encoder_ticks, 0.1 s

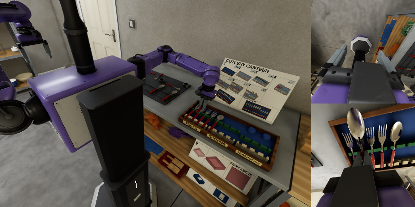R joints 86 74 -83 114 125 -106 -65, -212 -514 939, 1 1 -100, -100 -1 -1, 11. L joints 146 2 41 71 8 -101 69, 523 38 1182, 0 0 -100, 0 -100 0, 94. Torso joints 758. Base. Camera -465 210 1486, 52 -60 -60, -74 -67 3
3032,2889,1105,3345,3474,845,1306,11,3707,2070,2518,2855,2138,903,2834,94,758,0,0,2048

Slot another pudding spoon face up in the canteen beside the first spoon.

3024,3046,1118,3234,3451,866,1252,0,3707,2070,2518,2856,2138,904,2834,94,758,0,0,2048
